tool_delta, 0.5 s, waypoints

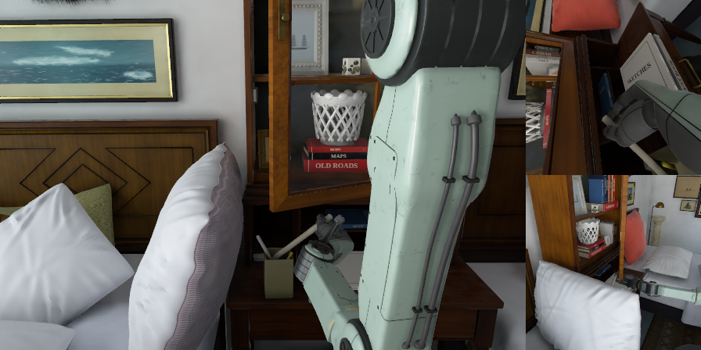R 164 424 1046, -18 -23 96, 74 61 29, 10, tips 20 40 149, 27 71 150, 5 67 150, -17 64 145. Camera 626, 0 27 96, 100 1 0

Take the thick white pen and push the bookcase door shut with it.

R541502450520507521490t501520494i500489496m500493497r501498499
